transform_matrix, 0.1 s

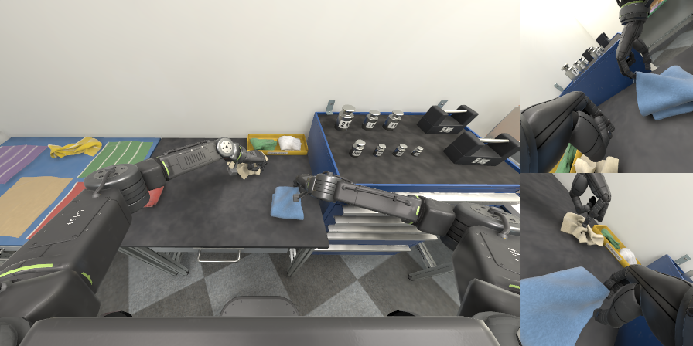R 507 -154 881, 5 1 -100, 98 17 5, 24, tips 13 21 105, 20 58 105, 5 58 105, -8 34 56, -18 33 50. L 596 -6 906, 7 -23 -97, -30 92 -24, 0, tips 18 -37 68, 14 -40 105, 6 -37 63, -9 -34 55, -19 -33 50. Base. Head 0 50. Camera 132 -1 1447, 64 0 -77, 0 -100 0
right matrix: -0.175 0.984 0.047 0.507 0.985 0.174 0.011 -0.154 0.003 0.048 -0.999 0.881; gripper: 0.024; thumb: 0.013 0.021 0.105; index: 0.020 0.058 0.105; middle: 0.005 0.058 0.105; ring: -0.008 0.034 0.056; little: -0.018 0.033 0.050
left matrix: -0.952 -0.297 0.075 0.596 -0.306 0.924 -0.229 -0.006 -0.001 -0.241 -0.971 0.906; gripper: 0.000; thumb: 0.018 -0.037 0.068; index: 0.014 -0.040 0.105; middle: 0.006 -0.037 0.063; ring: -0.009 -0.034 0.055; little: -0.019 -0.033 0.050
base: 0.000 0.000 0.000
head: -0.001 0.874

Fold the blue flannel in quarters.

right matrix: -0.149 0.989 0.002 0.512 0.989 0.149 0.002 -0.159 0.002 0.002 -1.000 0.866; gripper: 0.025; index: 0.020 0.057 0.105; middle: 0.005 0.058 0.106; ring: -0.008 0.033 0.055
left index: 0.014 -0.041 0.105
base: 0.000 0.000 0.001
head: 0.001 0.874
